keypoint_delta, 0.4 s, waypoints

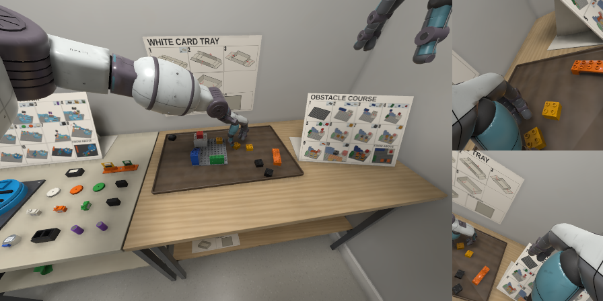R 310 38 346, 0 100 0, 3 0 100, 119, tips 21 -14 152, 30 130 154, 6 130 155. L 55 450 593, 0 100 0, -69 0 -72, 52, tips 21 -22 153, 30 -94 154, 5 -95 154. Base. Head 2 41. Camera 506, 0 66 75, 100 0 0

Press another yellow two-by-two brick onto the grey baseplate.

R500500500t500500500 L499521500508500509491500491t500494500i500507500m500507500 B500500500
